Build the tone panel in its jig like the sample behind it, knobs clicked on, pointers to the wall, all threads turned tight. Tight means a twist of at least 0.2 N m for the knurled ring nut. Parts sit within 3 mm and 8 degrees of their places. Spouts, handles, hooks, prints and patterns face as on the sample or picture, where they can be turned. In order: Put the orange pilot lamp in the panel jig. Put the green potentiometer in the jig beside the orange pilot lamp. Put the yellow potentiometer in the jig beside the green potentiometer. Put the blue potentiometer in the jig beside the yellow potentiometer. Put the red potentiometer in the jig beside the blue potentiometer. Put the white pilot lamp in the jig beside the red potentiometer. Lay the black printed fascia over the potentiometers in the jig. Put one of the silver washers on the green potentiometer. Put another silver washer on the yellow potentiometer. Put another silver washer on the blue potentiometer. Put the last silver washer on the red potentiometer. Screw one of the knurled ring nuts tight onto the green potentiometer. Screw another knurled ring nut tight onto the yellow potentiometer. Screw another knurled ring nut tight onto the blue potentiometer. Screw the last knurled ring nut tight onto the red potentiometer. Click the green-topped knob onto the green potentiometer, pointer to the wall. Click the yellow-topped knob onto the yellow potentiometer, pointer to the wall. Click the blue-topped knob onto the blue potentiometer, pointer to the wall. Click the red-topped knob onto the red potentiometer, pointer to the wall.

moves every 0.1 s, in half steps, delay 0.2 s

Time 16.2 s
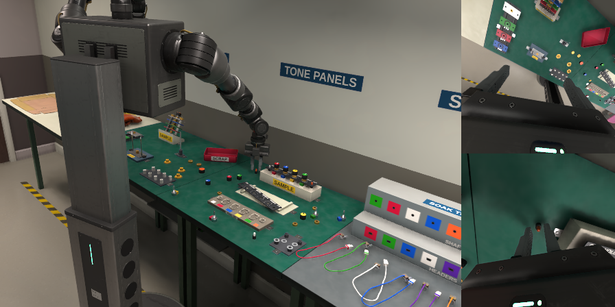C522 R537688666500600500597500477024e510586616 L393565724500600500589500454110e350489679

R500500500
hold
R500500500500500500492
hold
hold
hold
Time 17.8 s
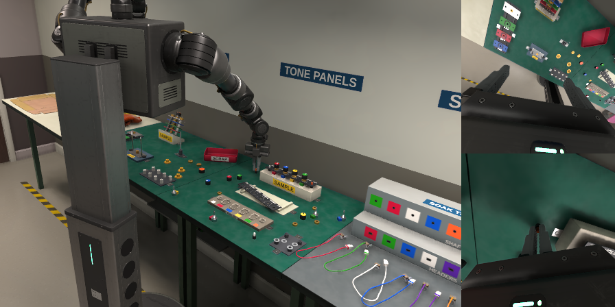C522 R538687666500600500597500477006e511585616 L393565724500600500589500454110e350489679

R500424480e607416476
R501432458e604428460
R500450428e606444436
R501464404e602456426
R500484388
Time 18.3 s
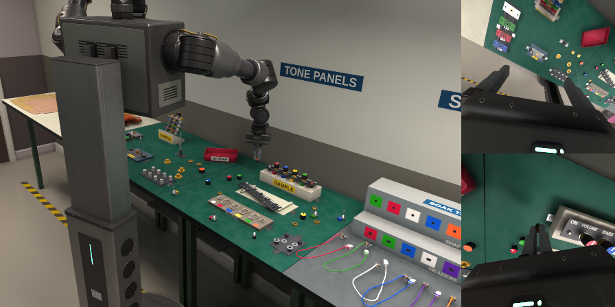C522 R538671660501600500597499477006e534567612 L393565724500600500589500454110e350489679

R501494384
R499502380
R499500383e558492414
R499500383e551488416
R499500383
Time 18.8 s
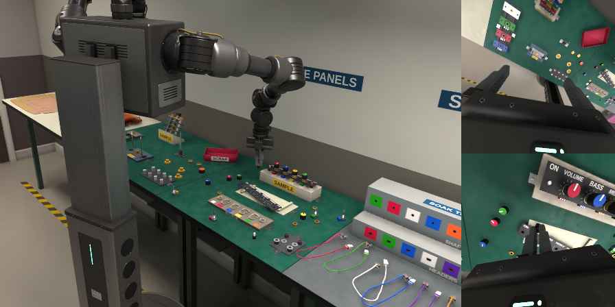C522 R538668632501600500597499477006e556560591 L394565724500600500589500454110e350489679

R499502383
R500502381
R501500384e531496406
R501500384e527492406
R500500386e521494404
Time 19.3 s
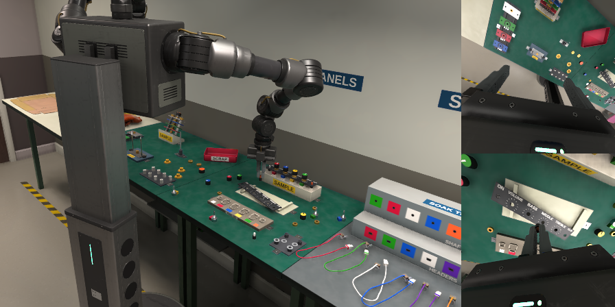C522 R538668602500600500597500477006e567559568 L393565724500600500589500454110e350489679

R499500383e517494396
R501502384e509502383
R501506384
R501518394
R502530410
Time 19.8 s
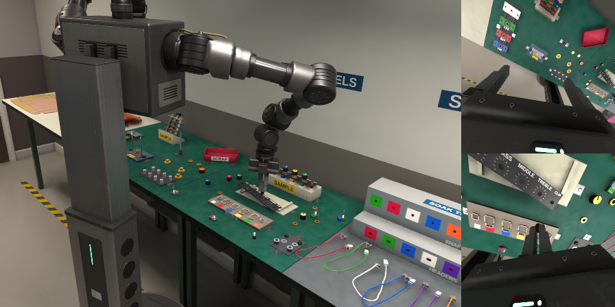C522 R538668573500600500597500477006e572558542 L393565724500600500589500454110e350489679

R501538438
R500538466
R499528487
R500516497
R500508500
